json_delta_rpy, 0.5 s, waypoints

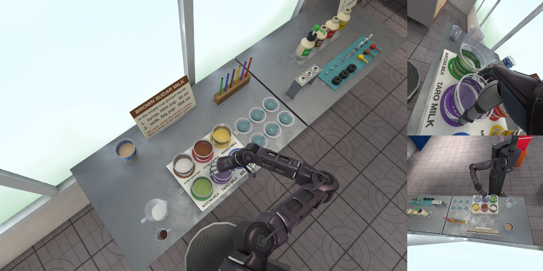R 204 -402 152, 0 0 -100, 86 51 0, 81, tips 11 -7 104, 18 97 100, 2 90 103, -13 86 101, -24 95 80. Base. Camera 220 -132 1186, 11 -36 -93, -94 -34 2

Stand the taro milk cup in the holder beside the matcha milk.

{"arm": {"position": {"x": -0.1, "y": 1.0, "z": -4.2}, "rotation": {"roll": -0.2, "pitch": -0.2, "yaw": 0.0}, "grip": 0.91, "thumb": {"thumb_x": -1.5, "thumb_y": 7.0, "thumb_z": 1.5}, "index": {"index_x": 0.1, "index_y": 0.3, "index_z": -0.2}, "middle": {"middle_x": 0.5, "middle_y": -4.5, "middle_z": 0.5}, "ring": {"ring_x": 0.5, "ring_y": -4.5, "ring_z": 0.5}, "little": {"little_x": 0.8, "little_y": 1.0, "little_z": -0.8}}}
